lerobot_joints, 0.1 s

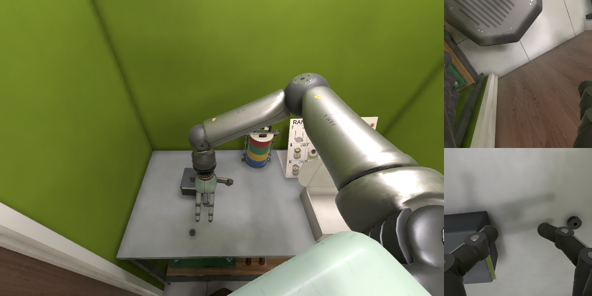R joints 91 27 -117 101 -64 -4 12, 485 -133 943, 0 0 -100, -87 49 0, 42, tips 0 -31 145, 23 99 133, 0 29 146, -23 102 129. L joints -42 4 -9 127 0 -97 -45, 163 196 815, -22 0 -98, -56 82 12, 126, tips 0 76 145, 23 -74 147, 0 -74 147, -23 -74 147. Torso joints 870. Base. Head -24 46. Camera 127 -34 1598, 63 -28 -72, -41 -91 0
{"right_j1.pos": 91.5, "right_j2.pos": 27.0, "right_j3.pos": -116.8, "right_j4.pos": 101.3, "right_j5.pos": -64.2, "right_j6.pos": -3.7, "right_j7.pos": 12.2, "right_grip.pos": 33, "right_thumb_x.pos": 0.0, "right_thumb_y.pos": -30.7, "right_thumb_z.pos": 144.7, "right_index_x.pos": 23.0, "right_index_y.pos": 98.7, "right_index_z.pos": 132.6, "right_middle_x.pos": 0.0, "right_middle_y.pos": 28.7, "right_middle_z.pos": 146.3, "right_ring_x.pos": -23.0, "right_ring_y.pos": 102.3, "right_ring_z.pos": 129.2, "left_j1.pos": -41.7, "left_j2.pos": 4.5, "left_j3.pos": -8.5, "left_j4.pos": 126.8, "left_j5.pos": -0.3, "left_j6.pos": -97.2, "left_j7.pos": -45.1, "left_grip.pos": 100, "left_thumb_x.pos": 0.0, "left_thumb_y.pos": 75.7, "left_thumb_z.pos": 144.9, "left_index_x.pos": 23.0, "left_index_y.pos": -74.0, "left_index_z.pos": 146.6, "left_middle_x.pos": 0.0, "left_middle_y.pos": -74.0, "left_middle_z.pos": 146.5, "left_ring_x.pos": -23.0, "left_ring_y.pos": -74.0, "left_ring_z.pos": 146.6, "t1.pos": 869.9, "forward.pos": 0.0, "left.pos": 0.0, "turn_left.pos": 0.0, "pan.pos": -24.2, "tilt.pos": 45.8}

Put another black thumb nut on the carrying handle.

{"right_j1.pos": 88.4, "right_j2.pos": 21.7, "right_j3.pos": -117.3, "right_j4.pos": 101.6, "right_j5.pos": -63.0, "right_j6.pos": -6.8, "right_j7.pos": 13.1, "right_grip.pos": 33, "right_thumb_x.pos": 0.0, "right_thumb_y.pos": -30.8, "right_thumb_z.pos": 144.7, "right_index_x.pos": 23.0, "right_index_y.pos": 101.6, "right_index_z.pos": 129.4, "right_middle_x.pos": 0.0, "right_middle_y.pos": 28.5, "right_middle_z.pos": 146.3, "right_ring_x.pos": -23.0, "right_ring_y.pos": 101.8, "right_ring_z.pos": 130.0, "left_j1.pos": -41.8, "left_j2.pos": 4.5, "left_j3.pos": -8.5, "left_j4.pos": 126.8, "left_j5.pos": -0.3, "left_j6.pos": -97.2, "left_j7.pos": -45.1, "left_grip.pos": 100, "left_thumb_x.pos": 0.0, "left_thumb_y.pos": 75.7, "left_thumb_z.pos": 144.9, "left_index_x.pos": 23.0, "left_index_y.pos": -74.0, "left_index_z.pos": 146.6, "left_middle_x.pos": 0.0, "left_middle_y.pos": -74.0, "left_middle_z.pos": 146.5, "left_ring_x.pos": -23.0, "left_ring_y.pos": -74.0, "left_ring_z.pos": 146.6, "t1.pos": 869.9, "forward.pos": 0.2, "left.pos": 0.0, "turn_left.pos": 0.0, "pan.pos": -24.1, "tilt.pos": 45.8}
